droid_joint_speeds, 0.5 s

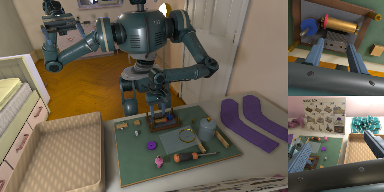R joints -1 66 67 138 -82 91 18, 324 -350 465, 86 28 -43, 32 -95 1, 110. L joints 57 12 -78 98 -122 98 81, 374 -20 62, 0 0 -100, 1 -100 0, 47. Torso joints 407. Base. Camera 993 -201 590, -82 15 -55, 23 97 -7

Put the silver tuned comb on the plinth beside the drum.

[0.00, 0.00, 0.00, 0.00, 0.00, 0.00, 0.00, 0.00, -0.01, 0.00, -0.01, -0.01, -0.02, -0.02, -0.01, 0.62, 0.000, 0.000, 0.000, 0.000]
